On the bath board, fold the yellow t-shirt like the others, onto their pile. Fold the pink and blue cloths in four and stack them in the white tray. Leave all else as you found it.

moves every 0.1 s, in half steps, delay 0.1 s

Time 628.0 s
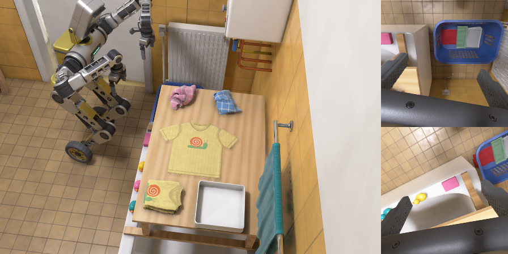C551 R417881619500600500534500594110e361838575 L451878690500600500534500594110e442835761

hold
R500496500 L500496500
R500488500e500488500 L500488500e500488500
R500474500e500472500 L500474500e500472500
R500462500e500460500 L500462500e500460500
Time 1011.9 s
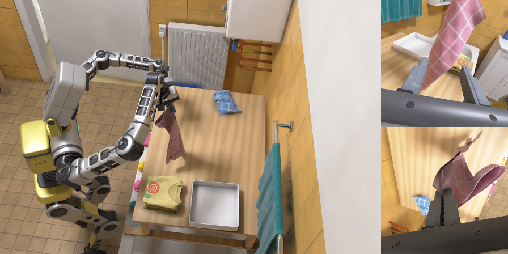C551 R492822528533594508409534478002e453797460 L484847564523521405403500477050e400831620

hold
hold
hold
hold
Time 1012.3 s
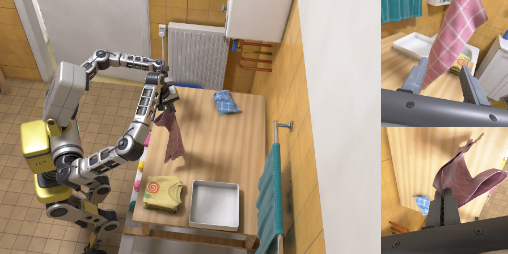C551 R492822528533594508409534478002e453797460 L484847564523521405403500477050e400831620

hold
R502500500496498500500
R504498500488496497500
R506498500480494495500
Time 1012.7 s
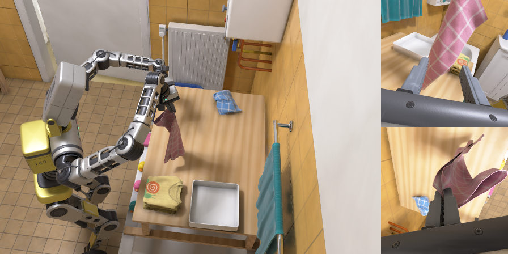C551 R493822528533594505409533475002e452797462 L484847564523521405403500477050e400831620

R508498500474492494500
R510498499472492494500
R510498499472492494500
R508496498474492492500e480486539
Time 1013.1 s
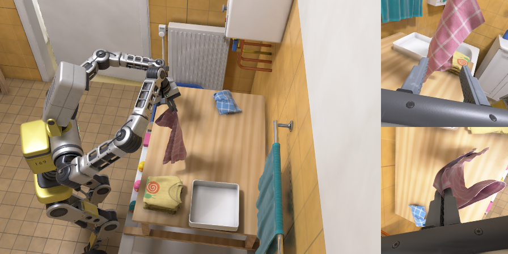C551 R495822528537592488412531464002e450796471 L484847564523521405403500477050e400831620

R508496498474492492500e476482539
R508496498472492494500e478490541
R510498501472492494500e477496543
R510498501472492494500e478498539
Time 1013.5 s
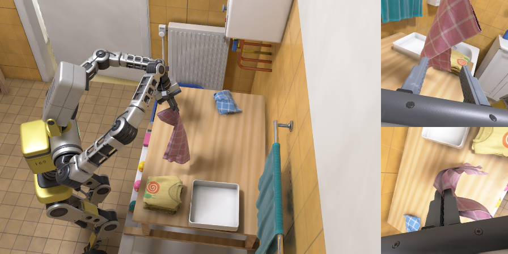C551 R496821527542587473416526453002e445793479 L484847564523521405403500477050e400831620

R510498499472492494500e480502537
R510496499472492494500
R510498499474492492500
R508498500474490494500
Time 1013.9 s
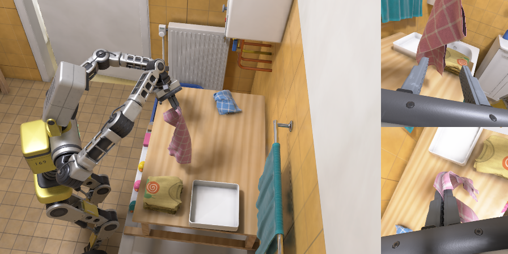C551 R498820527547578459420519444002e441794487 L484847564523521405403500477050e400831620

R508498498472492494500
R508498498472492494500
R510498501472492494500
R510498499472492494500
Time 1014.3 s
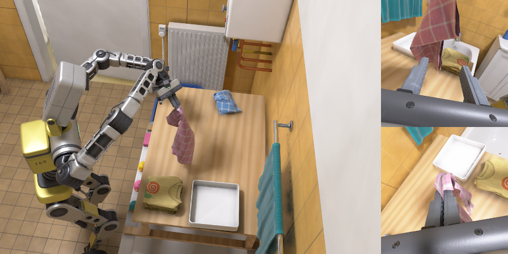C551 R500820527553566447424509436002e439797493 L484847564523521405403500477050e400831620

R508498500474492494500
R508498500478492495500
R506498498484494497500
hold
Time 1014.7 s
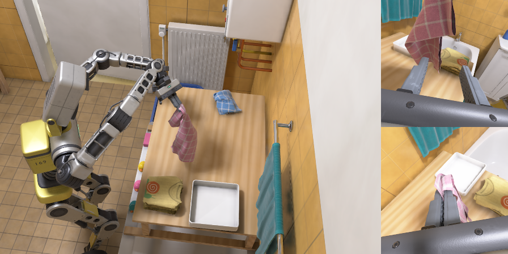C551 R502819527558555440428501431002e438799496 L484847564523521405403500477050e400831620

R500500500498500500500
hold
hold
hold
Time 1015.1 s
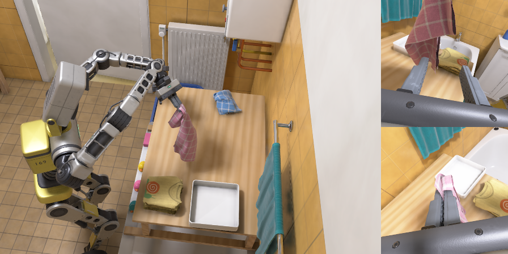C551 R502819527558555439428500431002e438799496 L484847564523521405403500477050e400831620

hold
hold
hold
hold
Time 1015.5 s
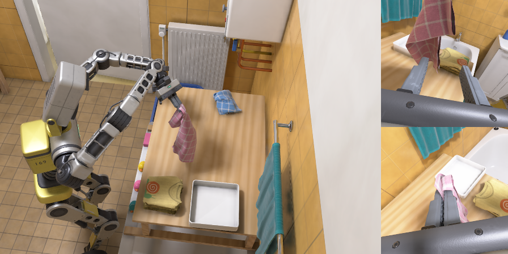C551 R502819527558555439427500431002e438799496 L484847564523521405403500477050e400831620

hold
hold
hold
hold
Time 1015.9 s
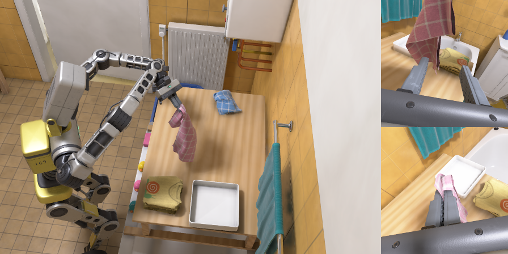C551 R502819527558555439427500431002e438799496 L484847564523521405403500477050e400831620

hold
hold
hold
hold
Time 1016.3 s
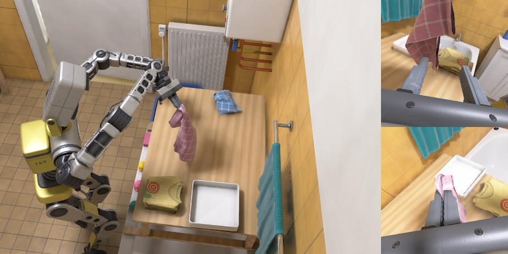C551 R502819527558555439427500431002e438799496 L484847564523521405403500477050e400831620

hold
hold
hold
hold
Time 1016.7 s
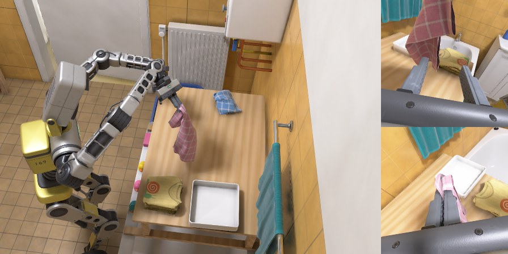C551 R502819527558555439427500431002e438799496 L484847564523521405403500477050e400831620

hold
hold
L498500500500498500496
L494498494500492500500
L487494485500486500500
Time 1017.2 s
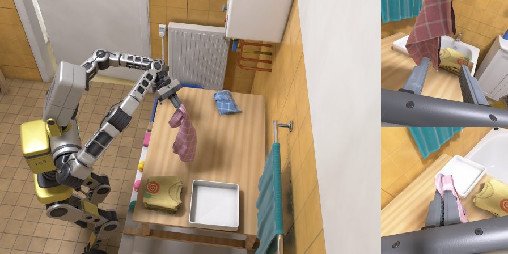C551 R502819527558555439427500431002e438799496 L484847563524521405403500476046e398830621

L479490475500478500500
L476490469500470498500
L478490465500466498500
L480490465500466500500
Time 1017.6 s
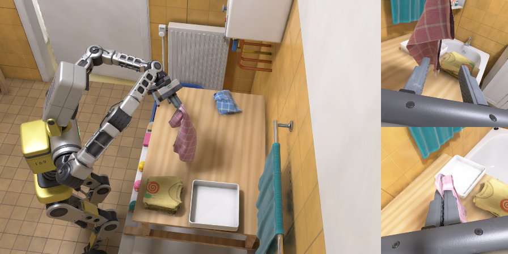C551 R502819527558555439427500431002e438799496 L479846558541520411409500458046e386828627

L484492463500466500500
L488492463500466500500
L490494463500466500500
L494494462498466500500
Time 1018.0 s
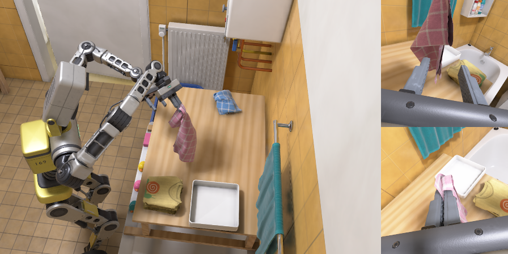C551 R502819527558555439427500431002e438799496 L476844550562520424422500437046e380823628

L496496460498466498500
L500496460500464500500
L506496460500464500500e540446464
L510498459500466500500
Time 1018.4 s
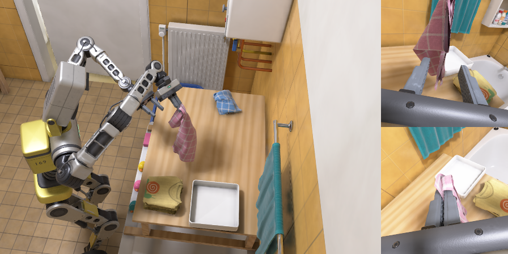C551 R502819527558555439427500431002e438799496 L475843541579520442441500419046e385812623

L514500461500466500500
L518498463500466500500
L524500469500472500500
L531502476500480500500
